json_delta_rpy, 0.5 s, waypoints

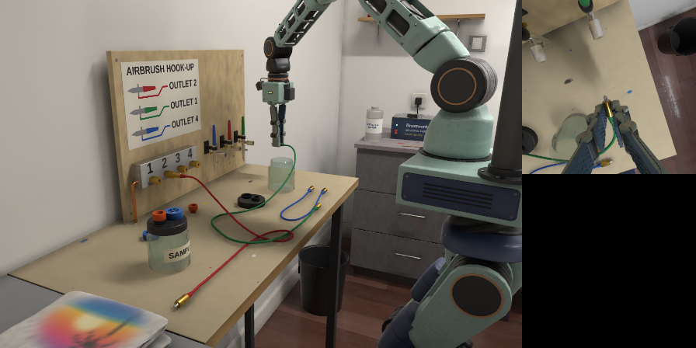R 577 -150 124, -1 0 -100, 4 -100 0, 11. Base. Camera -136 971 407, 55 -79 -29, -82 -57 0

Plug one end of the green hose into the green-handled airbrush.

{"arm": {"position": {"x": 60.1, "y": -6.4, "z": -11.0}, "rotation": {"roll": -0.1, "pitch": -0.7, "yaw": 6.0}, "grip": 0.00}, "base": {"forward": 0.1, "left": -0.3, "turn_left": 0.0}}
